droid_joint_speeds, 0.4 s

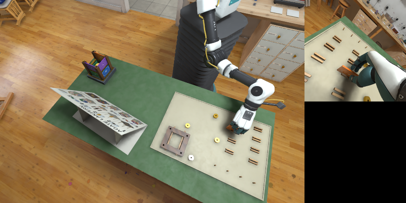R joints 34 5 74 -26 -85 55, 574 -359 65, 0 0 -100, 51 -86 0, 15, tips 15 32 125, 24 62 125, 7 62 125, -10 40 66, -21 39 60. Torso joints 352. Base. Camera 542 -837 823, -41 24 -88, 56 82 -4

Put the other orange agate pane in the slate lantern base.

[0.00, 0.00, -0.03, 0.00, 0.03, 0.02, 0.85, 0.000, 0.000, 0.000, 0.000, 0.000, 0.000, 0.000, 0.000, 0.000, 0.000, 0.000, 0.000, 0.000, 0.000, 0.000, 0.000, 0.000, 0.000, 0.000]
